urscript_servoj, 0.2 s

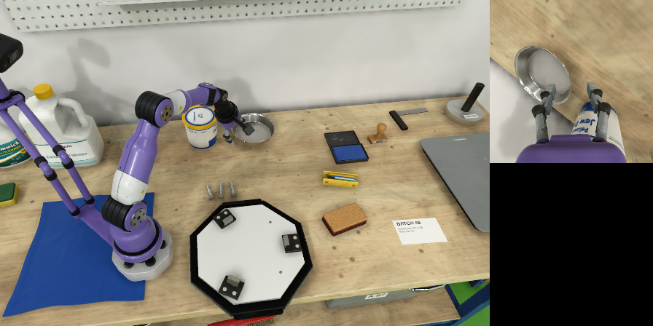R joints -9 36 85 7 39 -80, 449 46 974, 34 -4 -94, -93 10 -34, 52. Camera -169 -464 1729, 53 41 -74, 61 -79 0
servoj([-0.1565, 0.6348, 1.4868, 0.1171, 0.6797, -1.3989])
rq_move(93)

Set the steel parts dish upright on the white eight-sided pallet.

servoj([-0.1223, 0.6133, 1.5226, 0.0599, 0.6594, -1.4848])
